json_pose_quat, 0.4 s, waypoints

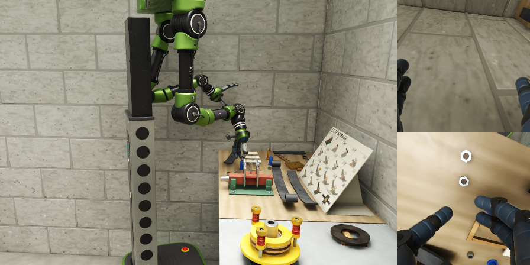R 381 -143 933, 1 4 -100, -8 100 3, 27, tips 0 -22 145, 12 22 146, -12 22 147. L 486 220 1201, 99 0 -14, -14 0 -99, 126, tips 0 75 145, 12 -74 147, -12 -74 147. Base. Camera -294 -1600 1435, 29 93 -23, 96 -29 1
{"right": {"position": [0.381, -0.143, 0.933], "rotation": [0.006, -0.040, 0.999, 0.018], "gripper": 0.027, "thumb": [0.000, -0.022, 0.145], "index": [0.012, 0.022, 0.146], "middle": [-0.012, 0.022, 0.147]}, "left": {"position": [0.486, 0.220, 1.201], "rotation": [0.463, -0.535, 0.534, -0.464], "gripper": 0.126, "thumb": [0.000, 0.075, 0.145], "index": [0.012, -0.074, 0.147], "middle": [-0.012, -0.074, 0.147]}, "base": [0.000, 0.000, 0.000]}

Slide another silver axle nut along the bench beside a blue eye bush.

{"right": {"position": [0.364, -0.146, 0.920], "rotation": [0.003, 0.030, 0.999, 0.017], "gripper": 0.028, "thumb": [0.000, -0.023, 0.145], "middle": [-0.012, 0.022, 0.146]}}
